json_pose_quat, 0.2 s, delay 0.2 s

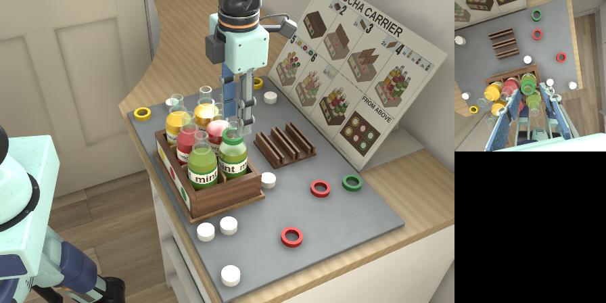R 454 96 215, 0 0 -100, 32 -95 0, 49. Base. Camera 355 -557 738, 9 73 -68, 99 -12 0
{"arm": {"position": [0.454, 0.096, 0.215], "rotation": [0.000, 0.987, 0.162, -0.001], "gripper": 0.049}, "base": [0.000, 0.000, 0.000]}

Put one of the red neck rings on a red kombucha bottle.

{"arm": {"position": [0.505, 0.021, 0.208], "rotation": [0.000, 0.987, 0.161, -0.002], "gripper": 0.058}}
